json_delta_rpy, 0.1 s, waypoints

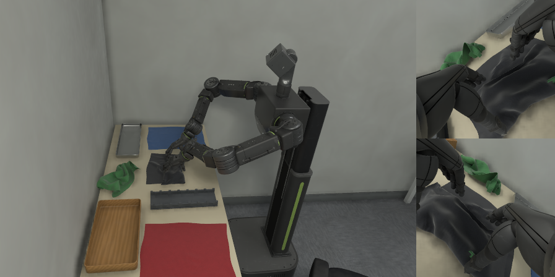R 533 -136 49, 0 18 -98, 100 2 1, 81, tips 13 -11 103, 17 88 105, 3 90 105, -10 90 102, -23 87 86. L 547 -36 50, -3 -18 -98, -98 18 -1, 81, tips 13 10 103, 18 -87 105, 3 -90 106, -11 -90 102, -23 -88 86. Base. Camera 636 1297 1069, -16 -84 -52, -99 14 7

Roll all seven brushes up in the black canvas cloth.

{"right": {"position": {"x": -1.8, "y": 0.0, "z": -21.5}, "rotation": {"roll": 0.6, "pitch": 0.7, "yaw": 0.2}, "thumb": {"thumb_x": -0.1, "thumb_y": 0.0, "thumb_z": 0.0}, "index": {"index_x": 0.1, "index_y": 1.8, "index_z": -0.4}, "middle": {"middle_x": -0.1, "middle_y": 0.3, "middle_z": 0.4}, "ring": {"ring_x": 0.0, "ring_y": 0.2, "ring_z": 0.0}, "little": {"little_x": -0.4, "little_y": 0.5, "little_z": -0.7}}, "left": {"position": {"x": -0.9, "y": -0.9, "z": -21.5}, "rotation": {"roll": -0.3, "pitch": 0.6, "yaw": 0.8}, "thumb": {"thumb_x": 0.0, "thumb_y": 0.4, "thumb_z": 0.4}, "index": {"index_x": 0.0, "index_y": -2.0, "index_z": 0.0}, "middle": {"middle_x": 0.1, "middle_y": -0.2, "middle_z": 0.0}, "ring": {"ring_x": 0.1, "ring_y": -0.2, "ring_z": 0.0}, "little": {"little_x": 0.2, "little_y": 0.4, "little_z": 0.3}}, "base": {"forward": -0.1, "left": 0.7, "turn_left": 0.0}}
